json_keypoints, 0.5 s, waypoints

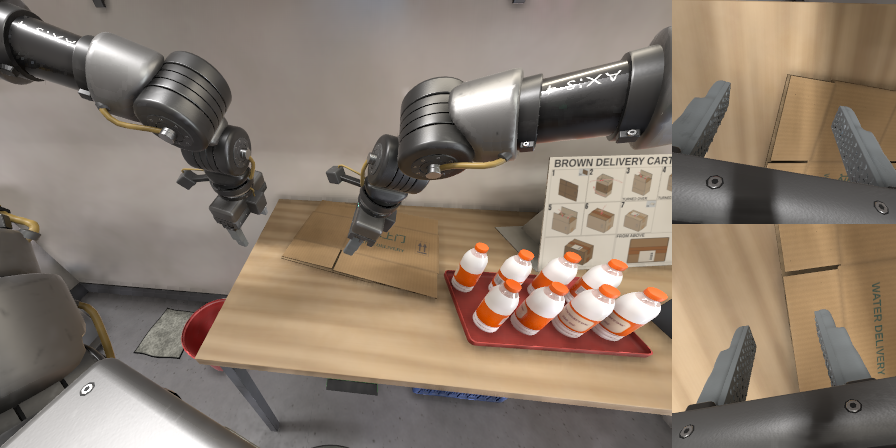R 481 139 164, 15 35 -93, 97 12 20, 47. L 432 359 172, 26 17 -95, 96 6 27, 79. Base. Head 22 39. Camera 130 33 498, 72 30 -63, 38 -92 0
{"right": {"points": [463.2, 98.0, 275.1, 448.6, 135.4, 157.2, 513.5, 143.5, 170.7]}, "left": {"points": [400.3, 339.3, 286.0, 479.2, 362.3, 185.5, 384.2, 356.0, 158.3]}, "base": [0.0, 0.0, 0.000], "head": [0.391, 0.675]}

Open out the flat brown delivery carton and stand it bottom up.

{"right": {"points": [490.2, 120.9, 267.6, 493.9, 185.1, 163.4, 538.1, 163.4, 163.2]}, "left": {"points": [403.8, 323.0, 267.4, 481.5, 315.6, 166.0, 409.5, 364.2, 146.3]}}
